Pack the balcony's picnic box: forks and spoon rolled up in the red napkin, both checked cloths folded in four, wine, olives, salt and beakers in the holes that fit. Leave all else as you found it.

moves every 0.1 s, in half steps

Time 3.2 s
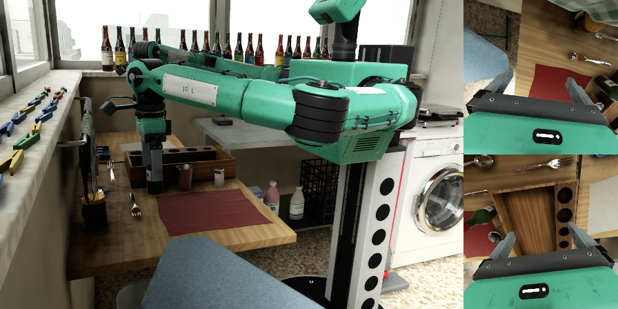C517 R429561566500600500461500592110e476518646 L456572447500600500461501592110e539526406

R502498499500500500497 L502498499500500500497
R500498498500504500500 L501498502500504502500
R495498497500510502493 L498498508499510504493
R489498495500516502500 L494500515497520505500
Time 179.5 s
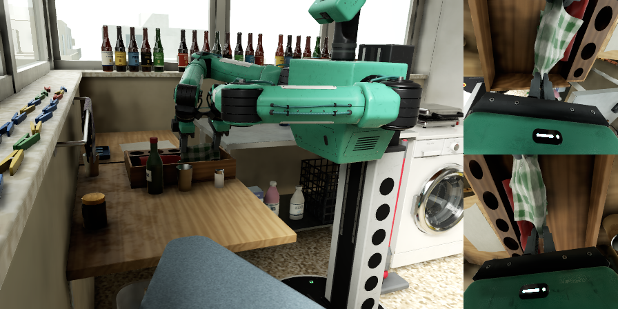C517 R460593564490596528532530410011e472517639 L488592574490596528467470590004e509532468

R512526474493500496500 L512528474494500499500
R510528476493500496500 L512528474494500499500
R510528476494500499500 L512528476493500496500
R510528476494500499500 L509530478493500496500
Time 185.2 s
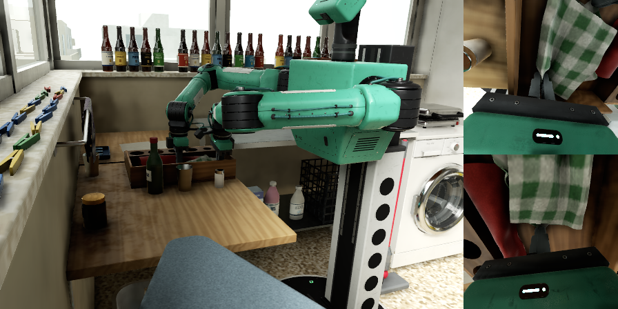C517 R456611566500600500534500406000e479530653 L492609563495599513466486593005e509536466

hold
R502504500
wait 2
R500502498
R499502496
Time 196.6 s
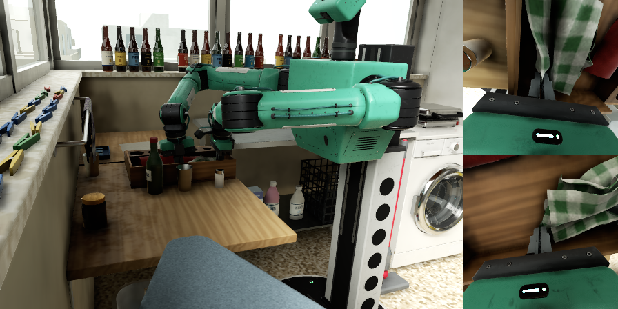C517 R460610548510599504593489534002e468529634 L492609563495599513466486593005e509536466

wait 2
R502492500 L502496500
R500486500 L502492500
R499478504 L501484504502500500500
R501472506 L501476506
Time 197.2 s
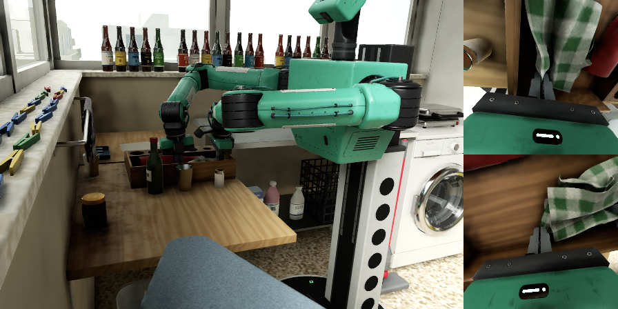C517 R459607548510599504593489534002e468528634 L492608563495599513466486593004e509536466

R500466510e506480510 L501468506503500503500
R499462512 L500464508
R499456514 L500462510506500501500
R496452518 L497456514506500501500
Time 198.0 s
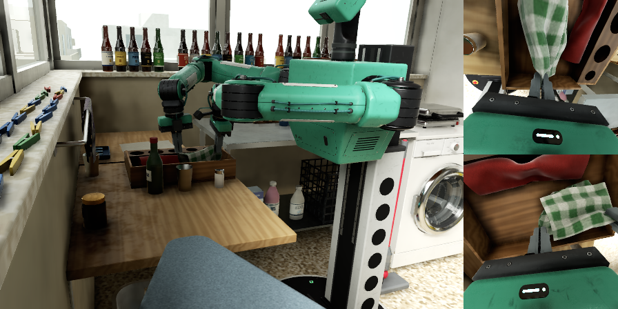C517 R457589556510599504593489534002e473520643 L490591569493597521466478592004e509529466

R492450527 L493454523507500504500
R492452527 L495454523509500504500
R493454529500500500500 L495454523509500504500
R493452529 L494454525509500504500
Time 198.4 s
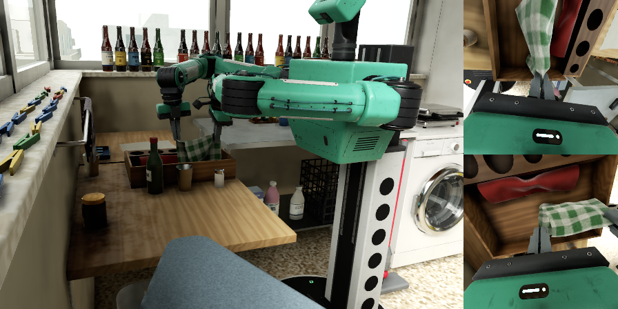C517 R455580562510599504593489534002e477518648 L488582574490596527467471590004e509527468

R493452531 L493456529509500504500
R491456531 L493456529509500504500
R492464525 L493464523508500502500
R496474518 L496474516506500501500e500492508
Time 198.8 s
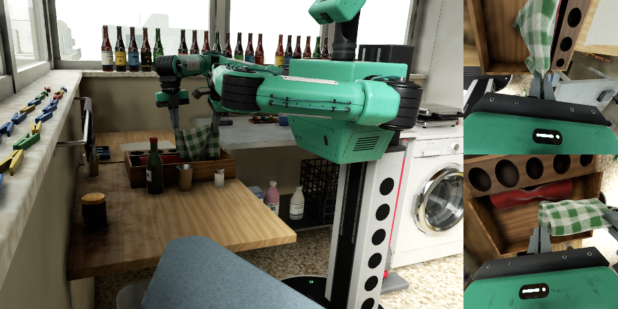C517 R452571568510599504593489534002e480517653 L486573580488594532468466588004e509525471

R500484508 L498486508e500492508
hold
hold
hold
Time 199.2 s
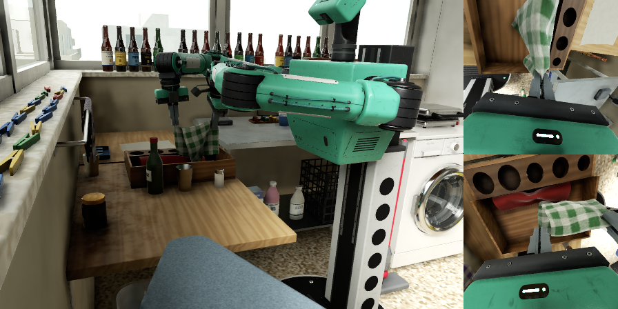C517 R452569569510599504593489534002e481517653 L485572581488594533468465588004e509523472

hold
hold
L505498497
hold
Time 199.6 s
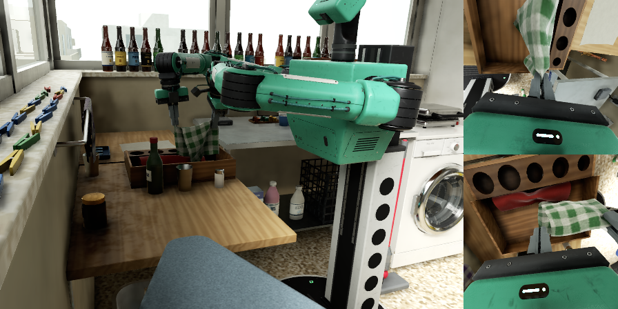C517 R452569569510599504593489534002e481517653 L486572581488594533468465588004e509523471

R502498499
Re500496500
hold
hold
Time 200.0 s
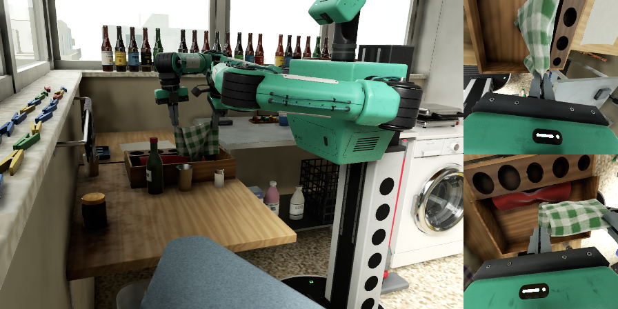C517 R452569569510599504593489534002e481516653 L486572581488593533468465588004e509523471

hold
hold
hold
hold
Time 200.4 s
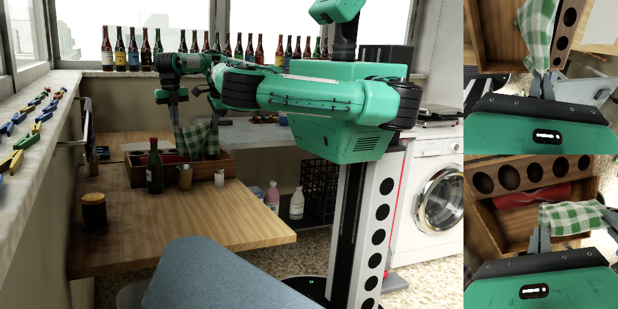C517 R452569569510599504593489534002e481516653 L486572581488593533468465588004e509523471

hold
hold
hold
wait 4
R497486512505500503500 L497490512505500503500
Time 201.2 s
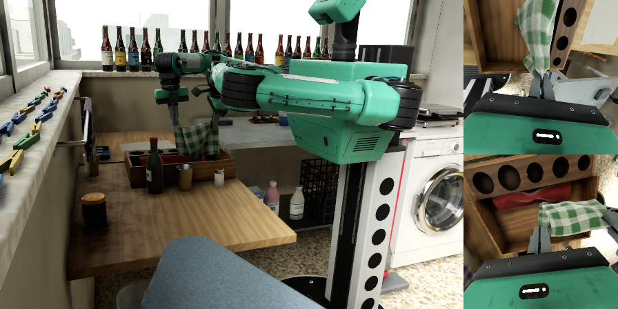C517 R452569569510599504593489534002e481516653 L486572581488593534468464588004e509523471

R492474527511500505500 L492478527511500505500
R488462544519498506500 L487468546519500506500
R483460558525498508500 L483464558525500508500
R482466561528498511500 L480470561526500510500
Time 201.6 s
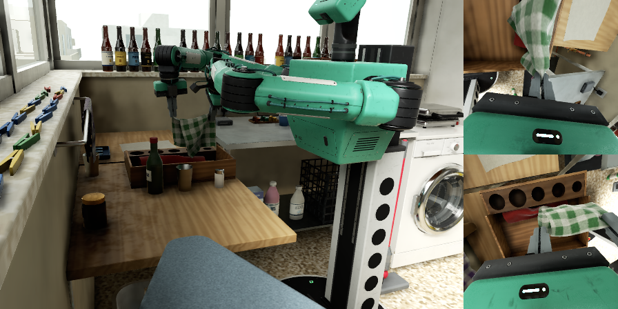C517 R448562579505598518594489534002e482514654 L482566592484587546470451582004e509525475

R482478561528498511500e507484504 L480478559528500511500
R483488558526496510500e509478504 L480486559528500511500
R481492555525496508500e511476507 L481490557530500511500
R483496554525498508500e509476504 L483496558532500512500
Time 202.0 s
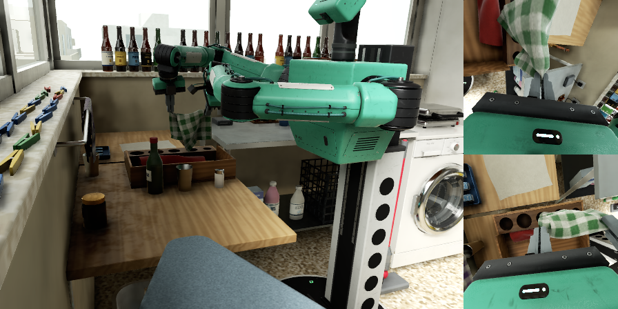C517 R444560592498593536593489534002e484510656 L477563604478574563474433570004e508531479

R484498552522498509500e510478502 L483498554530500511500
R486498542519498508500e507488504 L486500544524500510500
R491498529513498505500 L491500531519498508500
R497498514508498502500 L496500516
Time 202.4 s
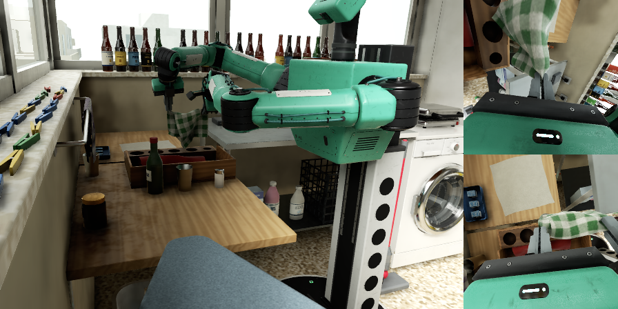C517 R441560600493588547593489534002e486507657 L474564613473562574479422558004e509538481

R501498504504500501500 L501498504504500501500
hold
hold
hold
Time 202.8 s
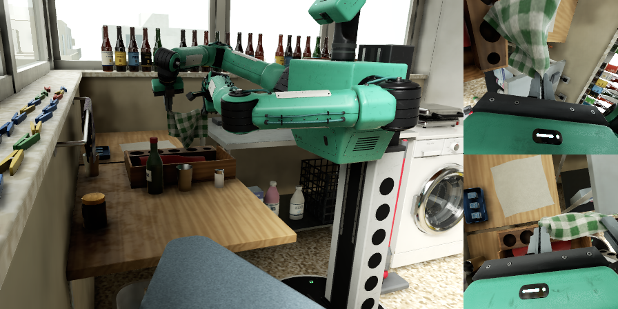C517 R441560600493588548594489534002e486507657 L474564613473562574479421558004e509539482

hold
hold
hold
hold
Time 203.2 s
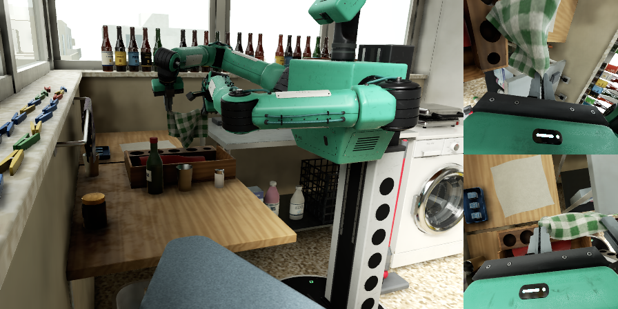C517 R441560600493588547594489534002e486507657 L474564613473562574479421558004e509539482

hold
hold
hold
hold
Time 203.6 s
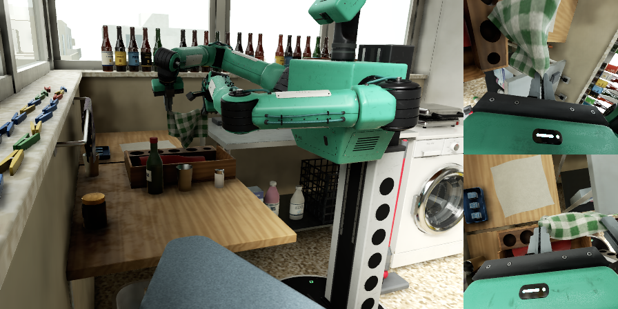C517 R441560600493588547594489534002e486507657 L474564613473562574479421558004e509539482

hold
hold
hold
hold
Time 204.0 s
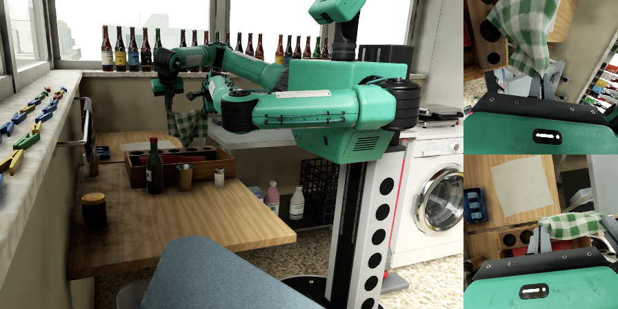C517 R441560600493588547594489534002e486507657 L474564613473562574479421558004e509539482

hold
L505498497
R506500493498500500500 L506502493498500500500
R507502487496500499500 L507504487496500499500
R509506478494500499500 L509508479492500498500
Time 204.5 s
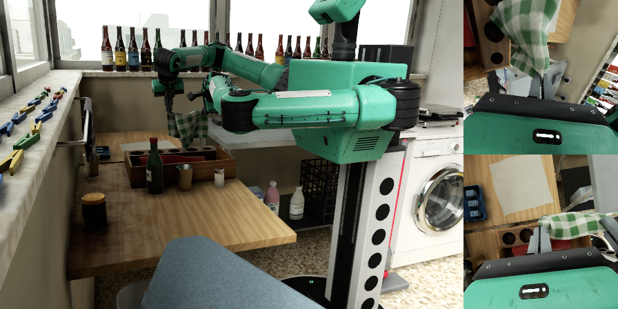C517 R441561599494589546594489534002e486507657 L475565611474563573478423559004e509539481

R513508472492500498500 L513512472489500495500e499484487
R514510466492500498500 L514514466487500495500
R514512464490502498500 L516512465486500497500
R517512461491502496500 L517512463485500494500
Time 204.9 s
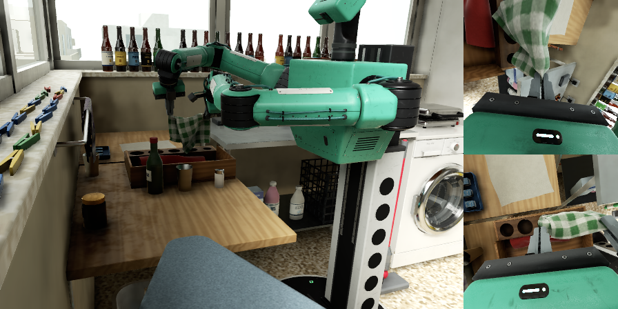C517 R444564592496591540594489534002e484507655 L477568605476571566476429566004e508536477

R518512457489500495500 L518512459483500494500
R519512453486500497500 L518510457481500494500
R520514451486502497500e488498483 L519510455481500494500
R519514453489502495500e488496483 L520512457481502494500
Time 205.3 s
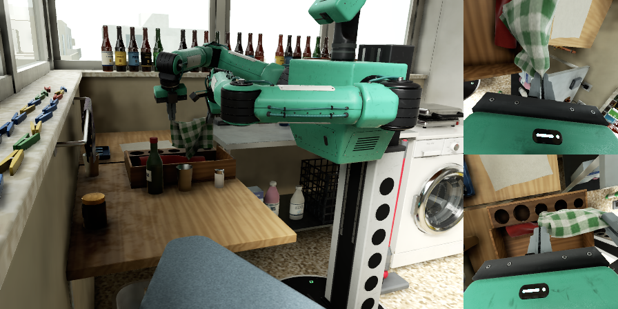C517 R447567582499595532594489534002e481507651 L481571596479580556473440575004e508532474

R519514455489500495500e486502480 L518516459481500494500
R519518455489500495500e487506485 L516518458483500494500
R518520457488502497500e487508485 L517520461483500494500
R518522457488502497500e488506483 L517520461483500494500
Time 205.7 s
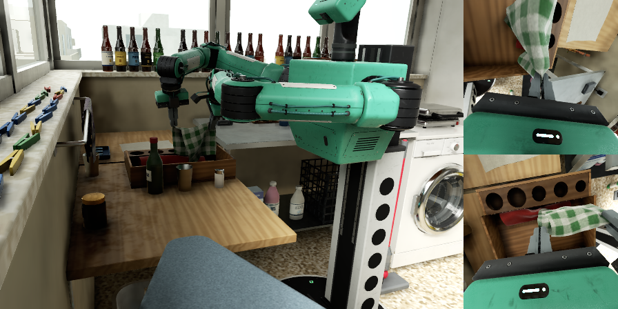C517 R450571573502597525594489534002e479508648 L484575588483587546470451582004e509530471

R518522457488502497500 L515522462483500494500
R516524458489500495500 L515522462483500494500
R515524462489500495500 L514524464485500494500
R514526466490500498500 L515526469487500495500e501492496
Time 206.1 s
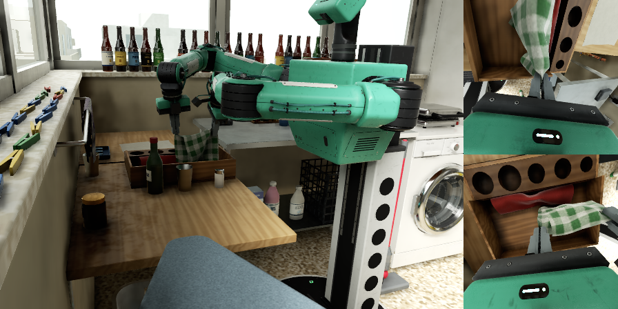C517 R453577565505598517593489534002e476509644 L486580580487592536468462587004e509529469

R514528468492502498500 L513526470489500495500e500496492
R514528468494502499500 L513526472491500496500
R514528468494500499500 L513528472491500496500
R513534470494500499500 L513532472490500498500
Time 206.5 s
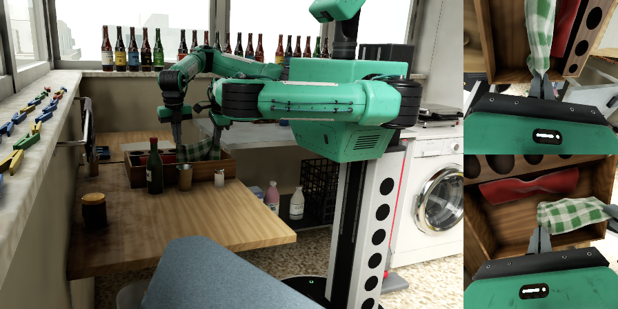C517 R456583559507599513593489534002e473511641 L488586574490595529467469589004e509529467

R510530474494500499500 L510528474490500498500
R510530476494500499500 L512528476490500498500
R512530476494500499500 L511528478491500496500
R512530476494502499500 L509528479493500496500
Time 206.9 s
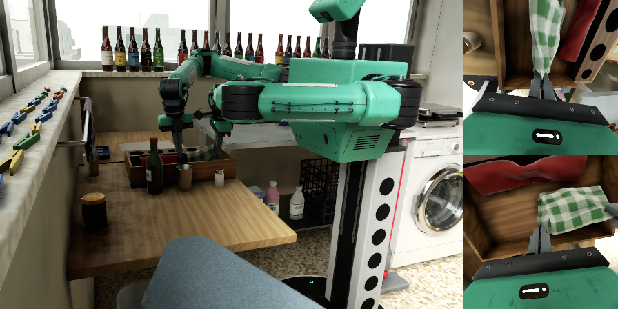C517 R458590554508599509593489534002e471514638 L490593570492597523467476591004e509530466

R509530478 L508526481494500499500
R509528479496500499500 L508524483494500499500
R508528481496500499500 L508524483494500499500
R508528483496500499500 L508524485494500499500
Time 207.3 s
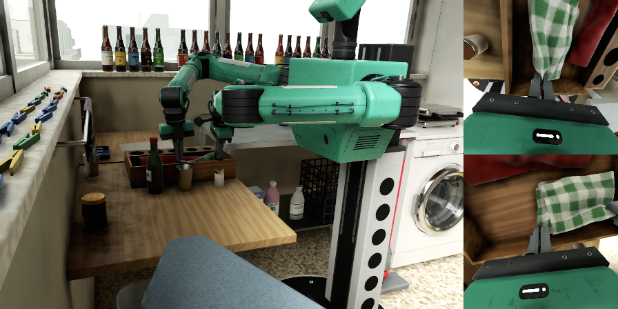C517 R459597550509599506593489534002e469517635 L491598566493598519466480592004e509532465

R508528483496500499500 L508524485496500499500
R508528483496500499500 L507524487496500499500
R508526485 L507524487496500499500e500506502
R507526487498500500500e493512486 L507522489494500499500e498506501
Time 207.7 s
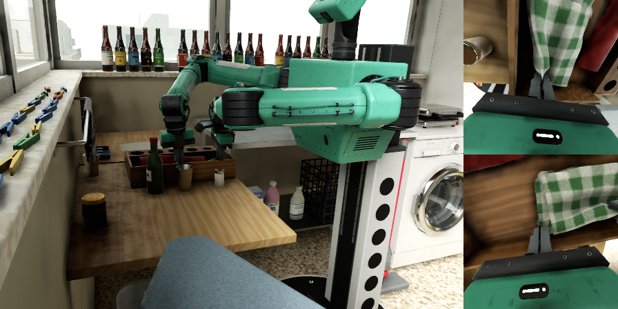C517 R460602547510599504593489534002e468521633 L492603564494598517466482592004e509534464

R507524489 L506520491e500506500
R504522491 L506520491497500497500
R506524493 L506520491
R504520493 L503516495498500500500
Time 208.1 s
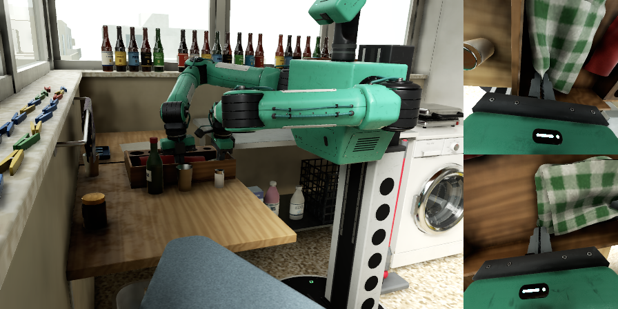C517 R461608545510599504593489534002e467523630 L493608562495599514466485593004e509536464

R503514495 L503512497498500500500
L503506497498500500500
hold
hold
hold
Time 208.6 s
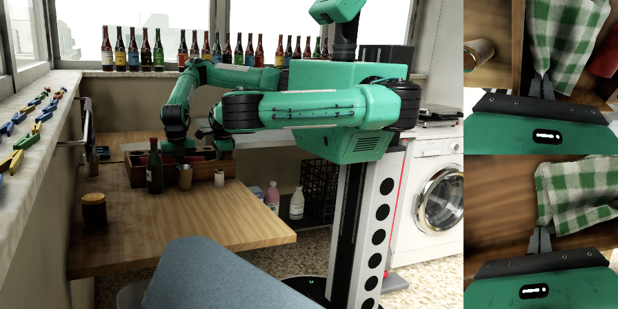C517 R461610545510599504593489534002e466524630 L493609562495599513466486593004e509536464

R500498498500500500510 L502502499498500500510
R499498498500500500514 L502502499496500499509
R497496497 L502498500496500499500
R495494497500500500508 L502494500496500499506
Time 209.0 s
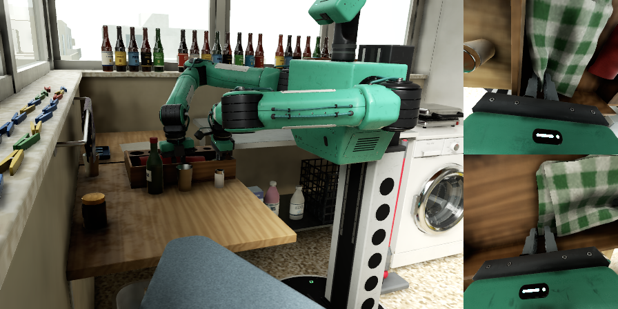C517 R460610544510599504593489534016e466524629 L493610562496599511466488593013e509536465

R495494497 L502492499494500499500
R496492499500500502500 L503490497492500498500
R496486499 L505484497492500498500
R496478499499500504500 L505478497492500498500
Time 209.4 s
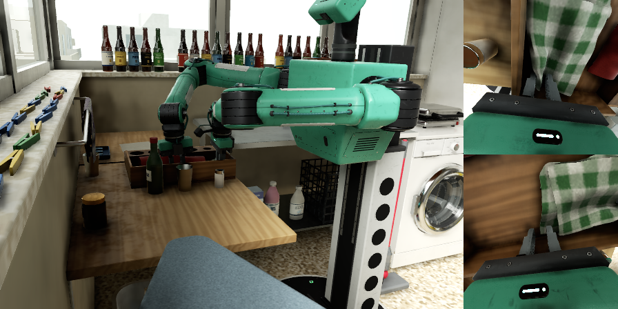C517 R459608544510599503593490534024e466523629 L493608561498600507466493594020e509534468

R496470499499500506500 L503472497492500498500
R498464500 L503466495493500496500
R497458503499500504500e506478510 L505460495
R496452507499500504503 L503454495496500499503
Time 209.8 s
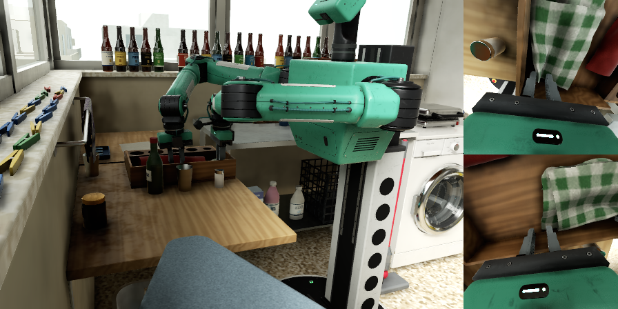C517 R457602545507600502594493534024e467520631 L493601561500600502466498594020e509530469

R495446513499500504500 L501448494
R494440519499500504500 L502442492498502500500
R490440524499500504500 L503440486498506500500e503466486
R487438528499500504504 L503438478498510500504e505464479
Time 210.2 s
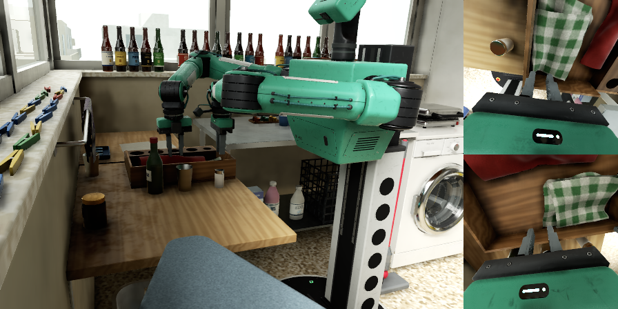C517 R455590548504600501594496534027e471515637 L493590559500600500467500594023e509524468

R482438533499500504500 L506436464500512500500e509466463
R474438539 L507434450500514500500e512470449
R465436545500500502500 L509430436500514500500e516468438
R462438547500500502503 L510430430500514500503e519468435
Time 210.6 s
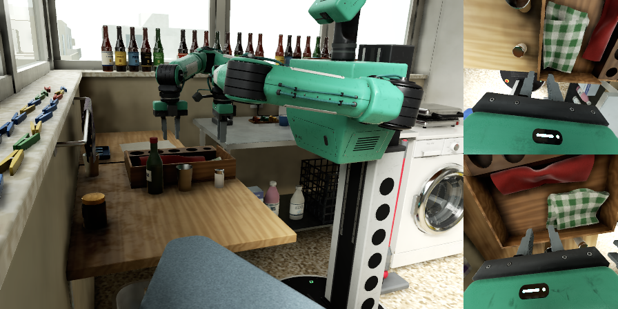C517 R449577556502600500594498534031e476512645 L494576550500600500476500597027e512516458

R468450542 L511442437500512500500e519474443
R476460533500500502500 L509456451500508500500
R488480518 L504476472498504500500
R496490507
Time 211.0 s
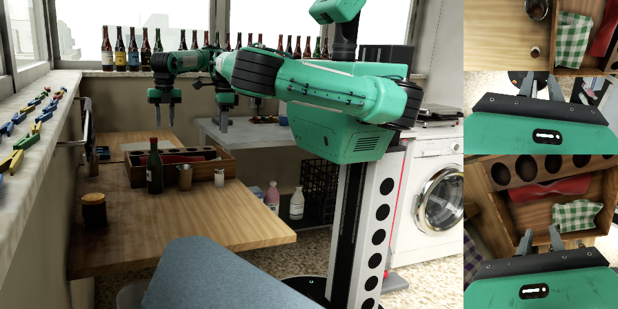C517 R444569563501600500594500534034e479511650 L495567539500600500483500598030e515512448

R502498500
hold
hold
hold
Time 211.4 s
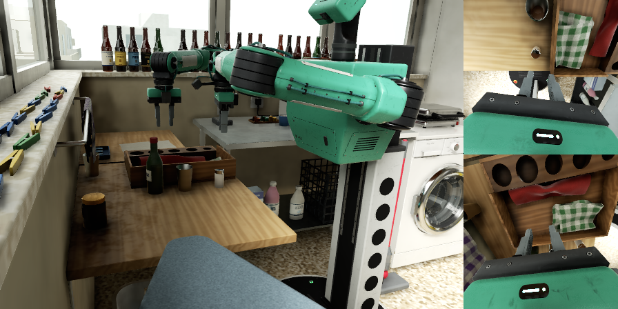C517 R444569564501600500594499534034e479511650 L495567539500600500483500599030e515511449

R505498497
hold
hold
hold
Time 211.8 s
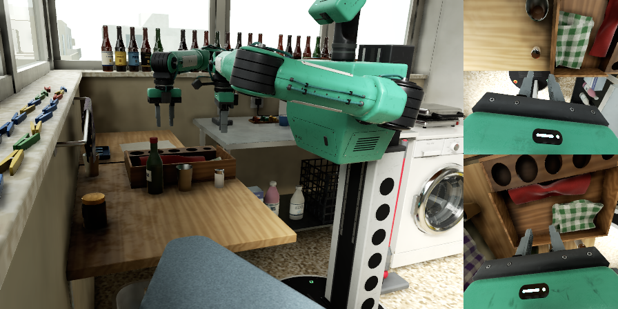C517 R444569563501600500594500534034e479511649 L495567539500600500483500598030e515511449

R498508501503500495500
R491522504505500487500
R482536506509500478500
R479546510511500472500
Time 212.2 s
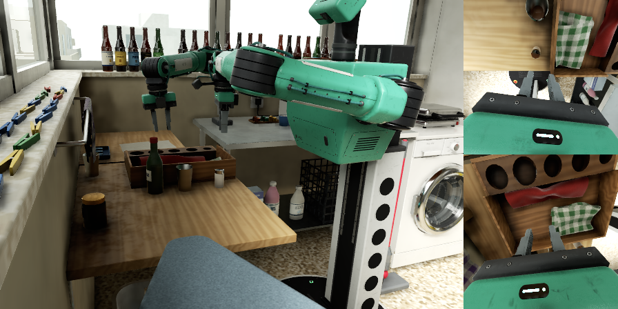C517 R441575565512599505593487534034e476512646 L495567539500600500483500598030e515511449

R477550511511500470500e470516454
R476550513511500470500e469520450
R477550511511500470500e468524445
R477550511511500470500e468526441
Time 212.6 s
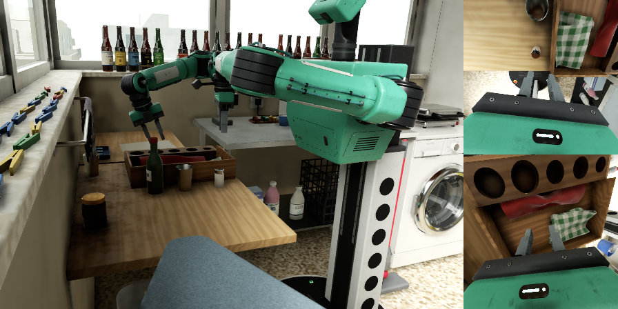C517 R435586567534593513587463532034e470516637 L495567539500600500483500598030e515511449

R475548511511500470500
R477546511511500470500
R481536510510500476500
R486526507506500483500
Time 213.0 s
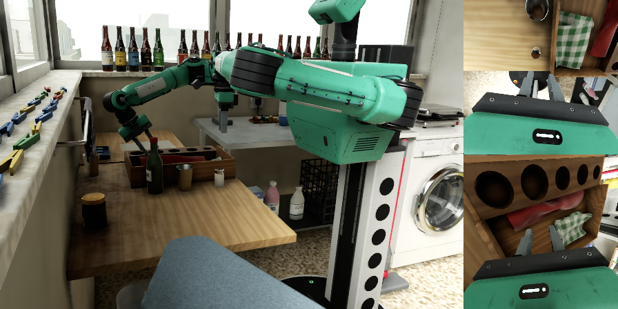C517 R430595570552583519578445528034e465523625 L495567539500600500483500598030e515511449

R495512503504500491500
hold
hold
hold
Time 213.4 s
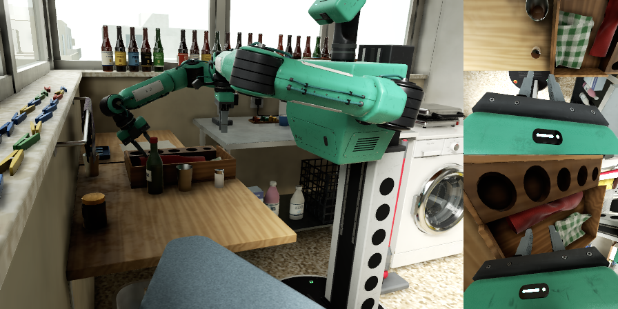C517 R430596570554582520577442528034e464525622 L495567539500600500483500598030e515511449

hold
hold
R500498500
hold
R502498500
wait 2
L500510516500498500497
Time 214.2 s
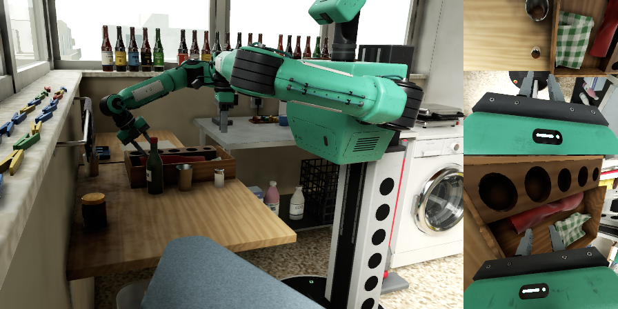C517 R429596570554582520577442528034e464525622 L495567539500600500483500598030e515511449

L498522534500494500500
L496538554500490500495
L495546567500488500500
L495552565502486500494
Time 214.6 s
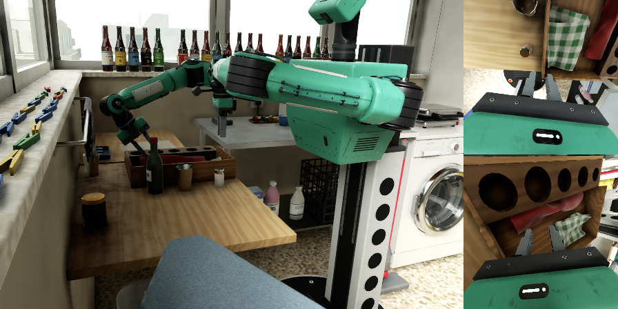C517 R429596570554582520577442528034e464525622 L494574550501600499477501597022e512515459

L497552559501486502500
L498552545500486502494
R502496499 L500552537500488500500
L502554527502492500500e495524532
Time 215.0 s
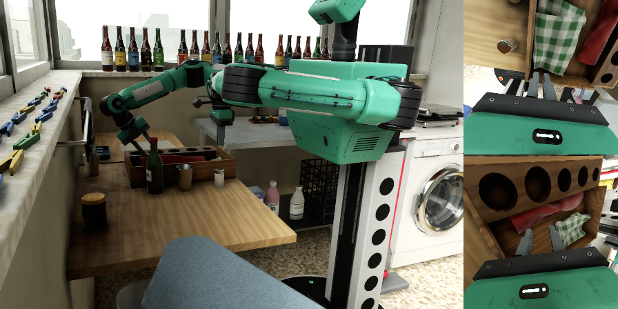C517 R429596570554582520577442528034e464525622 L493586560501600499467501594009e509521469

L503554521e496524526
L505554515
L505552513
L504546509500500500503
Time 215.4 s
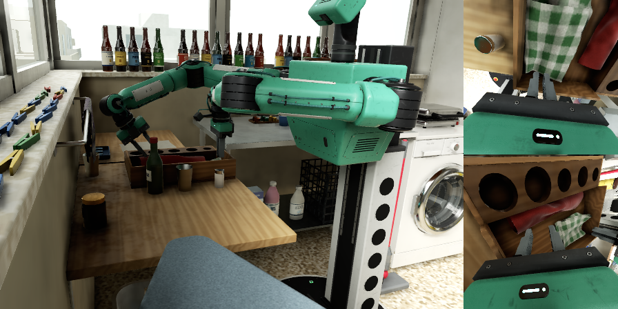C517 R429596570554582520577442528034e464525622 L493597564500600500466500594009e509527474

L503542505500500500503
L503538503500500502497
L504534501500500500496
L504528501500500500503
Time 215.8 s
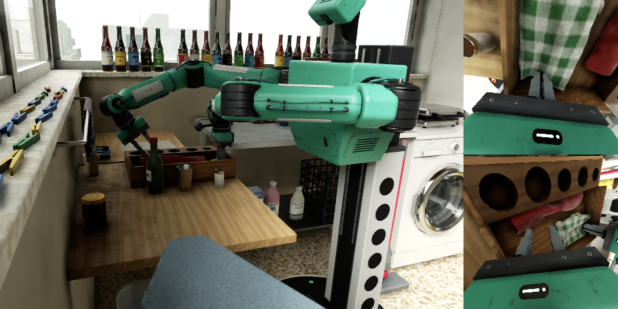C517 R429596570554582520577442528034e464525622 L493605565500600500466500594005e508532475

L502526500
L502520500
L502510499502500500509
L502504499
